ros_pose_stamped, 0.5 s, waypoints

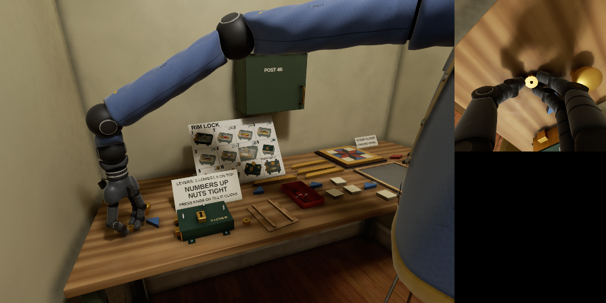R 830 214 23, 0 0 -100, 32 -95 0, 16, tips 0 -21 177, 15 21 178, -15 14 179. Base. Camera 160 427 484, 66 -68 -34, -73 -68 -5
pose: {position: {x: 0.8296, y: 0.2143, z: 0.0234}, orientation: {x: 0.987, y: 0.163, z: 0.000, w: 0.002}}
gripper: {position: 0.0158}
thumb: {thumb_x: 0.0000, thumb_y: -0.0208, thumb_z: 0.1771}
index: {index_x: 0.0152, index_y: 0.0207, index_z: 0.1783}
middle: {middle_x: -0.0152, middle_y: 0.0143, middle_z: 0.1788}
base: {forward: 0.0000, left: 0.0000, turn_left: 0.000}

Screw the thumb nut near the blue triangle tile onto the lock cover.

pose: {position: {x: 0.8298, y: 0.2146, z: 0.0354}, orientation: {x: 0.987, y: 0.163, z: 0.000, w: 0.002}}
gripper: {position: 0.0000}
thumb: {thumb_x: 0.0000, thumb_y: -0.0013, thumb_z: 0.1693}
index: {index_x: 0.0152, index_y: 0.0045, index_z: 0.1731}
middle: {middle_x: -0.0152, middle_y: 0.0015, middle_z: 0.1727}
